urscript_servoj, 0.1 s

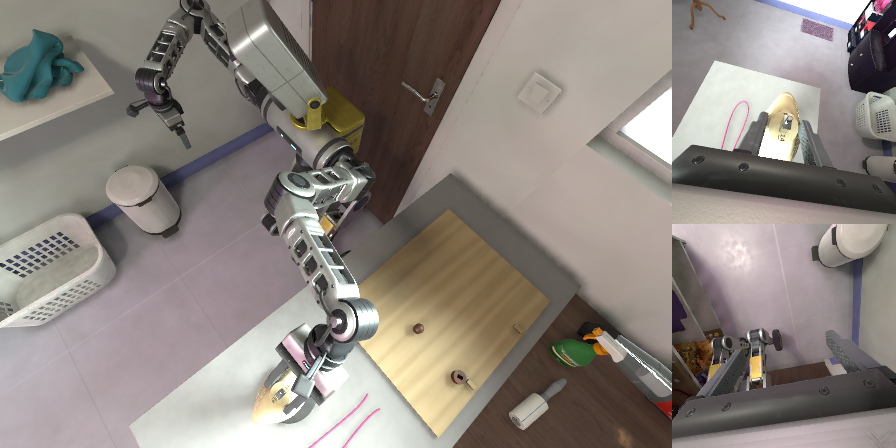R joints -10 112 19 124 -68 84 -142, 327 -332 962, 0 0 -100, 0 -100 0, 110. L joints 127 1 88 70 97 89 -71, 515 516 1186, 70 1 -71, 2 -100 0, 43. Torso joints 326. Base. Camera 477 542 1827, -35 -30 -89, -75 66 8
servoj([-0.1827, 1.9611, 0.3299, 2.1588, -1.1795, 1.4650, -2.4741]) # right
rq_move(0) # right
servoj([2.2202, 0.0167, 1.5352, 1.2280, 1.7004, 1.5504, -1.2311]) # left
rq_move(155) # left
set_torso([0.326])
set_base([0.000, 0.000, 0.0000])

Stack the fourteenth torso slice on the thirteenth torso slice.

rq_move(118) # left
